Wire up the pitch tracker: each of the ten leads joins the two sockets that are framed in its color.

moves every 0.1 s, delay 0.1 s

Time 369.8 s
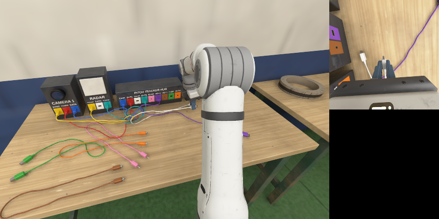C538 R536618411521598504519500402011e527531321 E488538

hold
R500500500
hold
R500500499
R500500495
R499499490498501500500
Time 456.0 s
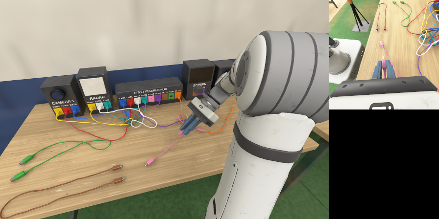C538 R520605359433570477468500595012e537520294 E488538

R541501549500529500500
R541501549500530500500
R541501549500530499500
R540500549500531499500
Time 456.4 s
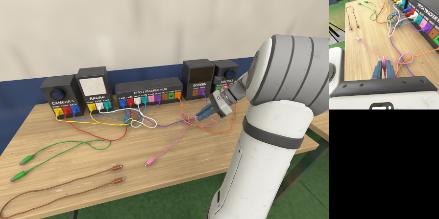C538 R538605380429570507510501599012e544523301 E488538

R540500549501532500500
R541501549501532500500
R541501549501531499500
R541501549500531499500
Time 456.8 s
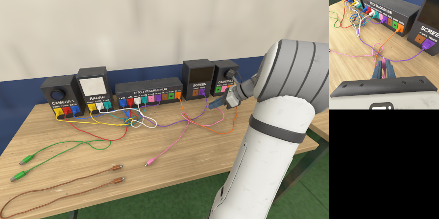C538 R555605400440570537553500585012e550525305 E488538

R541500549500530500500
R541500549501528500500
R540501549501527499500
R540502549501525499500
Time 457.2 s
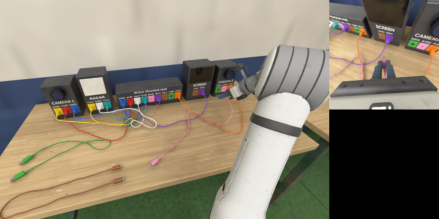C538 R575605423462570560585500553012e554529312 E488538

R539503549501523500500
R536508547500520500500
R531512542500516499500
R519519531501512499500
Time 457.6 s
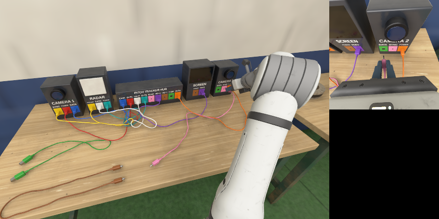C538 R589608440478571567595500531012e559538323 E488538

R507524521501507500500
R499520514501503500500
R498513510500501500500
R498506505
